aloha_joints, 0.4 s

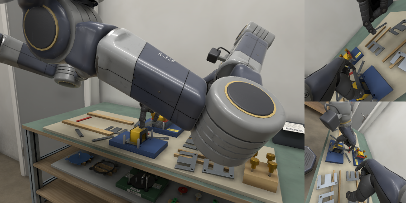R joints 81 70 -64 87 99 -94 -56, 427 -385 165, 0 0 -100, 50 87 0, 46, tips 15 5 124, 15 89 126, 6 44 74, -10 40 66, -21 39 60. L joints -29 70 -70 71 26 -103 79, 409 -206 108, 0 10 -99, -100 9 1, 42, tips 15 -8 125, 16 -86 126, 6 -44 63, -10 -43 56, -22 -42 51. Torso joints 560. Base. Camera -162 -511 329, 86 45 -23, 47 -88 4
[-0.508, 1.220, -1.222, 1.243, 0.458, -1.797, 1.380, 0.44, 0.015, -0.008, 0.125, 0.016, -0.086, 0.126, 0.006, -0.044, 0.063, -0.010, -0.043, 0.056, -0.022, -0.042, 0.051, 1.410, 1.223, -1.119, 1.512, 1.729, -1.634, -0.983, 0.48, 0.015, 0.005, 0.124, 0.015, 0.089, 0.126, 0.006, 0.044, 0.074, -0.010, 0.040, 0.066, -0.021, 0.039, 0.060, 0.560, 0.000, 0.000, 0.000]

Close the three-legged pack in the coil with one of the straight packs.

[-0.636, 1.172, -1.226, 1.086, 0.404, -1.758, 1.496, 0.28, 0.017, -0.030, 0.122, 0.017, -0.064, 0.123, 0.006, -0.044, 0.063, -0.010, -0.042, 0.056, -0.021, -0.041, 0.051, 1.409, 1.222, -1.120, 1.514, 1.728, -1.632, -0.980, 0.48, 0.015, 0.005, 0.124, 0.015, 0.089, 0.126, 0.006, 0.043, 0.074, -0.010, 0.040, 0.066, -0.021, 0.039, 0.059, 0.560, 0.000, 0.000, 0.000]
